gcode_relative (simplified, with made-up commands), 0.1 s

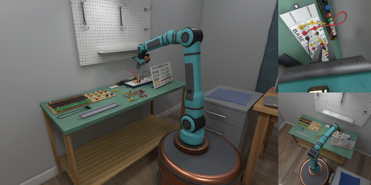R 772 -129 927, 43 -11 -89, 89 -12 45, 19. Base. Camera -418 1000 1252, 68 -65 -34, -70 -72 -2

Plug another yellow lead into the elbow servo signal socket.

G91 G1 X-0.9 Y13.5 Z-3.0 A-3.3 B-0.2 C2.7 S18.7
